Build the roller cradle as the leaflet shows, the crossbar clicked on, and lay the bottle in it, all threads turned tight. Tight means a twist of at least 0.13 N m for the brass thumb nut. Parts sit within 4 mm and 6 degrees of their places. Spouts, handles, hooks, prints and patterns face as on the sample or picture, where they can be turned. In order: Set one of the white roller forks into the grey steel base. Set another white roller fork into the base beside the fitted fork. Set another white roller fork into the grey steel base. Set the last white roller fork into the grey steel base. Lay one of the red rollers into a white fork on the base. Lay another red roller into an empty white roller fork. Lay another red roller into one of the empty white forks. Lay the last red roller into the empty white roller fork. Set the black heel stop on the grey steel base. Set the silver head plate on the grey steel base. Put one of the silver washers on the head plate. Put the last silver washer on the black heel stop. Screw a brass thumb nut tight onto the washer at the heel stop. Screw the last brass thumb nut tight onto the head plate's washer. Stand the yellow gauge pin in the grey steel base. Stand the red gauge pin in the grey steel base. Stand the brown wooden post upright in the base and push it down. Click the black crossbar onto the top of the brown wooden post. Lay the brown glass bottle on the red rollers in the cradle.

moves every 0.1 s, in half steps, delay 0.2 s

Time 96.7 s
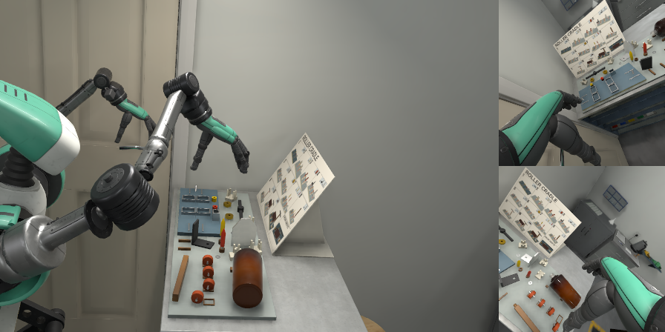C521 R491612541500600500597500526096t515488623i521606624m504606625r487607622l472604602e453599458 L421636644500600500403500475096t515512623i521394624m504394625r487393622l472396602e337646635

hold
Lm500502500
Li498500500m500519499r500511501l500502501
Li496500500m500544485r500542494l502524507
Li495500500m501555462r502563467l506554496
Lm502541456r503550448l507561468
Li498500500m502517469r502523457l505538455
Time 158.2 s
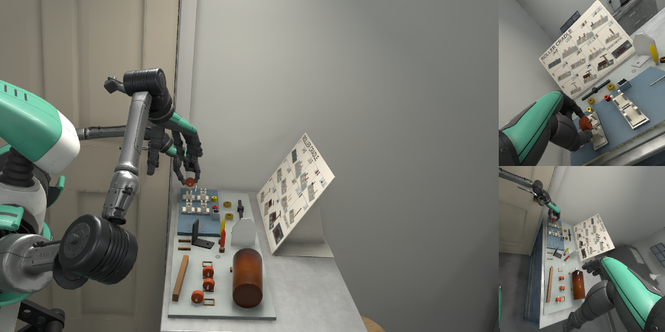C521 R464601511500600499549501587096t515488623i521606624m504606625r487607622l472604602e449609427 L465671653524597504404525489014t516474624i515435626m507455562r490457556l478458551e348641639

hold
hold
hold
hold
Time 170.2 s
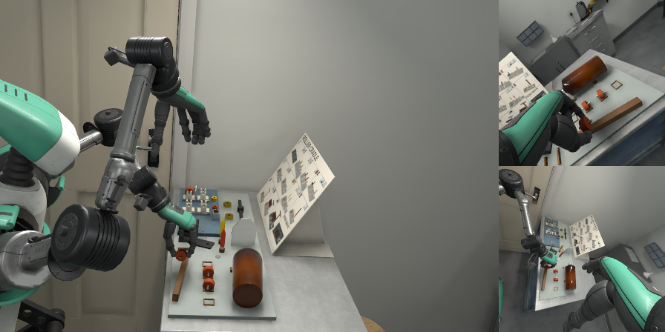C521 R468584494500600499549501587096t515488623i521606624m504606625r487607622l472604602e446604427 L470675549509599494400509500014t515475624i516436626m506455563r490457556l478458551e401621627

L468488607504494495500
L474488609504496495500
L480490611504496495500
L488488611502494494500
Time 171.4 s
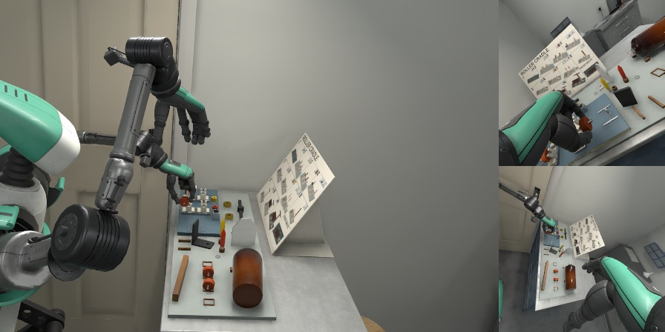C521 R468584494500600499549501587096t515488623i521606624m504606625r487607622l472604602e446604427 L467669618522598501403522490014t515475624i516436626m506455563r490457556l478458551e352640640

L504520547501496496500
L501524519
L499514502
hold
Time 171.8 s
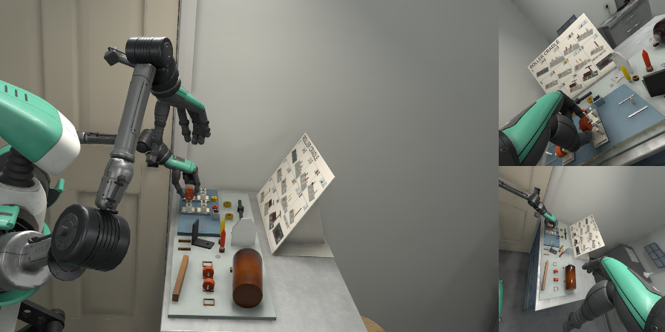C521 R468584495500600499549501587096t515488623i521606624m504606625r487607622l472604602e446604427 L468672630524597502404524488014t515475624i516436626m506455563r490457556l478458551e350641639

L499500498
hold
hold
hold
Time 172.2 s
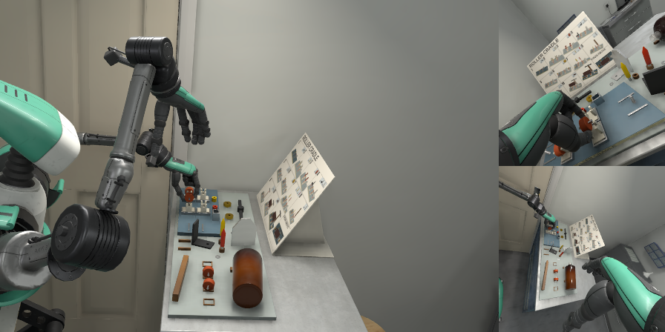C521 R468584494500600499549501587096t515488623i521606624m504606625r487607622l472604602e446604427 L468673629524597502404524488014t515475624i516436626m506455563r490457556l478458551e350641639

L501508498
L502516499500502500500
L500520500
L500516500
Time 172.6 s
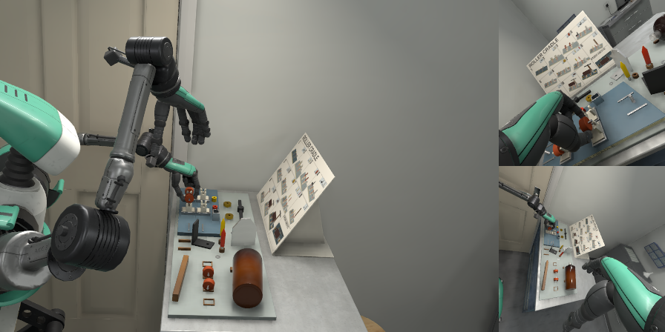C521 R468584494500600499549501587096t515488623i521606624m504606625r487607622l472604602e446604427 L468675629524597502404524488014t515475624i516436626m506455563r490457556l478458551e350641639

L500518500
L500518500
L500512500
hold
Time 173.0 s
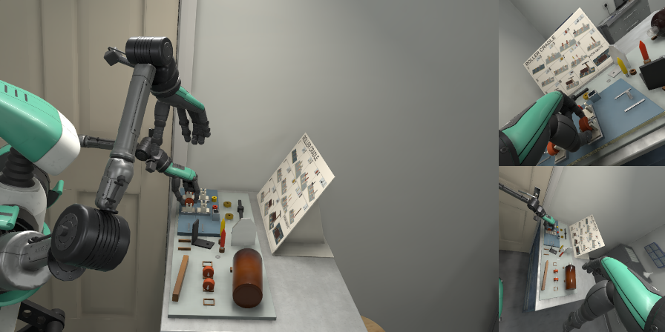C521 R468584494500600499549501587096t515488623i521606624m504606625r487607622l472604602e446604427 L468679629524597502404524488014t515475624i516436626m506455563r490457556l478458551e350641639

hold
Lt501493499i501507499
Lt500501500i500501500
Li500499500
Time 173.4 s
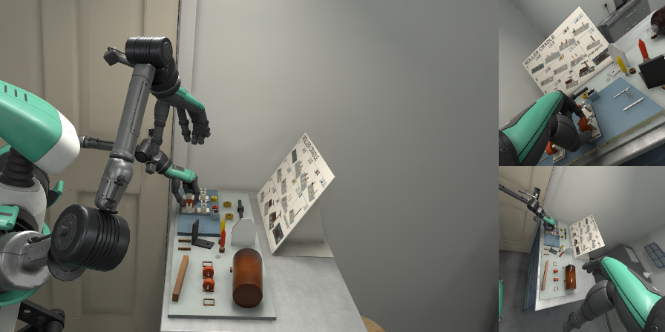C521 R468584494500600499549501587096t515488623i521606624m504606625r487607622l472604602e446604427 L468679629524597502404524488014t515475624i515436626m506455563r490457556l478458551e350641639

Lt500502500i500499500
Lt500502500i500498500
Lt500503500i500498500
Lt500507500i500490499m500500502r500502503l500501502
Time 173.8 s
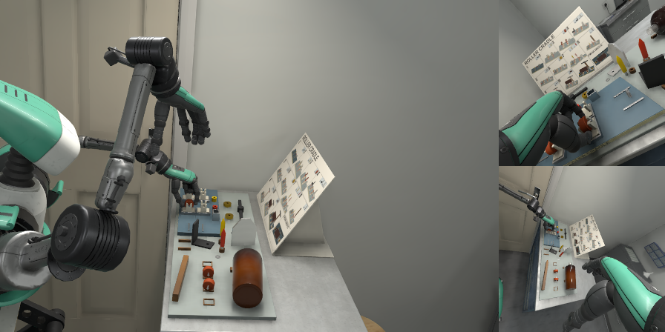C521 R468584494500600499549501587096t515488623i521606624m504606625r487607622l472604602e446604427 L468679629524597502404524488018t515477624i515434626m506455563r490457556l478458551e350641639

Lt500505500i500491499m500501507r500503504l500502505
Lt500502500i500494500m500502508r500502506l500501504
Lm500501507r500501503
Lm500500504r500500502l501500502
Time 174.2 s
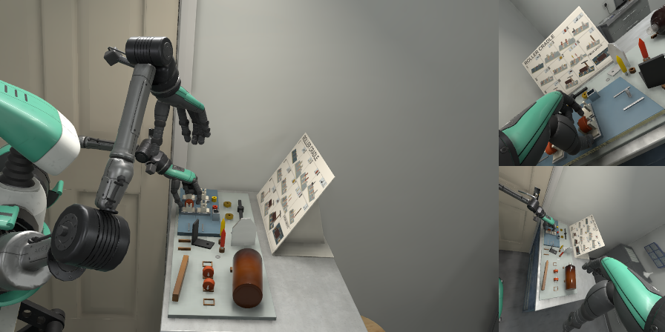C521 R468584494500600499549501587096t515488623i521606624m504606625r487607622l472604602e446604427 L468679629524597502404524488027t515482624i515425625m506457569r490460560l478460555e350641639

Lm500499503r500500502
Ll500500502
Lr500500502l500500502
L498494499r500500502
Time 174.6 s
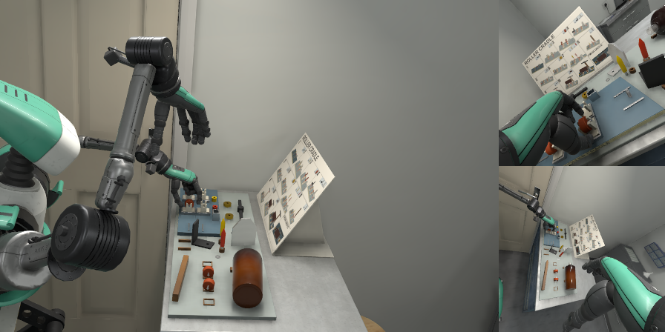C521 R468584494500600499549501587096t515488623i521606624m504606625r487607622l472604602e446604427 L468679629524597502404524488026t515482624i515425626m506456574r490460563l478460557e350641639

L498482499r500500502
L502464492r500500502
L508446477499500502500l501501501
L515446452499500504500
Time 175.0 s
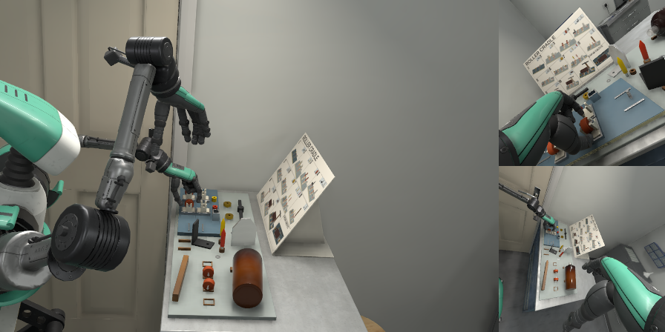C521 R468584495500600499549501587096t515488623i521606624m504606625r487607622l472604602e446604427 L468676629524597502404524488026t515482624i515425626m506456574r490460565l478460559e350641639

L524464421498500506500
L529484400498500508500
L532496393497502510500
L533498393495502509500e585468500
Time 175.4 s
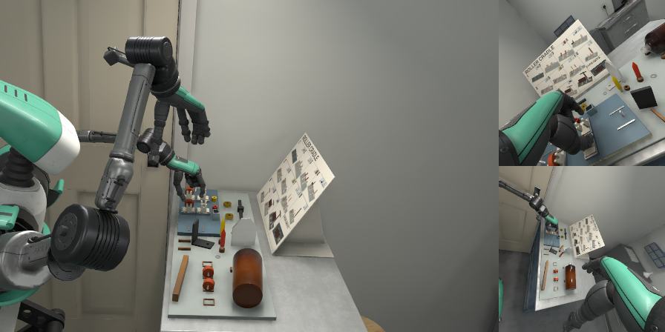C521 R468584494500600499549501587096t515488623i521606624m504606625r487607622l472604602e446604427 L472668614520598501403520488026t515482624i515425626m506456574r490460566l479461560e360637640

L533500393496500507500
L532498393498500508500
L532500393497502510500
L532498393495502509500
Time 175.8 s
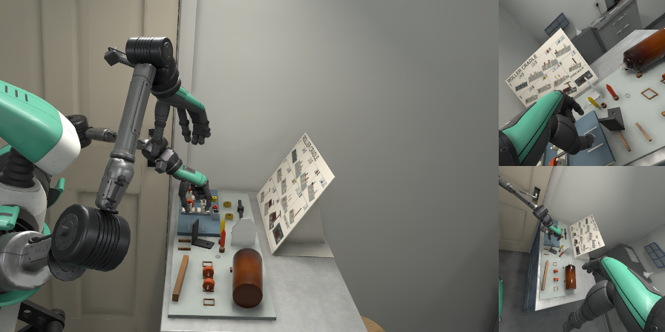C521 R468584494500600499549501587096t515488623i521606624m504606625r487607622l472604602e446604427 L478668591514599499402514488026t515482624i515425626m506456574r490460566l479461560e378631639

L532500393496500507500e595470462
L532500393496500507500e591470456
L532498393496500507500e589470448
L531504394496502507500
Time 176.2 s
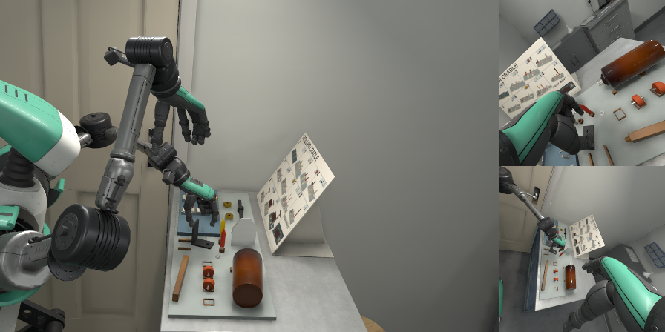C521 R468584494500600499549501587096t515488623i521606624m504606625r487607622l472604602e446604427 L484668569507600496401507489026t515482624i515425626m506456574r490460566l479461560e398625631

L532506399498502508500
L526520414498500508500
L517538438
L510546465498500501500
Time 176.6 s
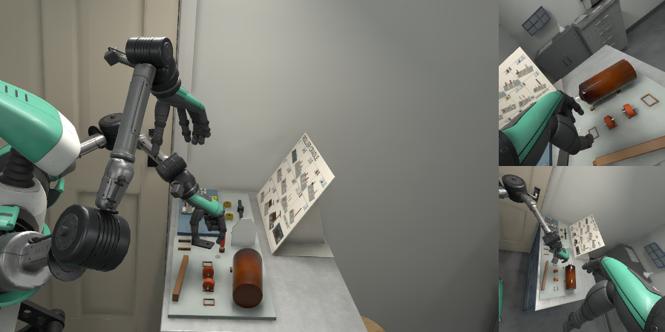C521 R468584494500600499549501587096t515488623i521606624m504606625r487607622l472604602e446604427 L490670548501600494401500489026t515482624i515425626m506456574r490460566l479461560e414623617

L504540486e510510492
L501524498
hold
L498502499
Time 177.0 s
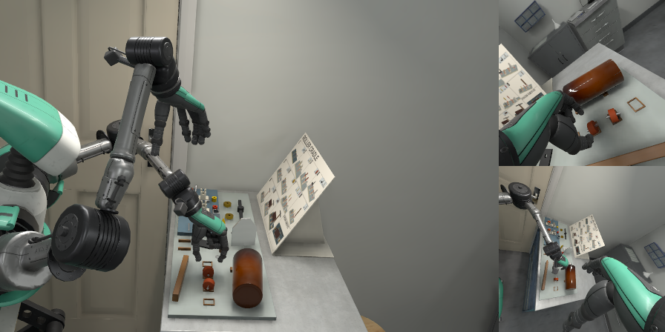C521 R468584495500600499549501587096t515488623i521606624m504606625r487607622l472604602e446604427 L491678543500600493401499489026t515482624i515425626m506456574r490460566l479461560e418625614

hold
hold
hold
L500508500
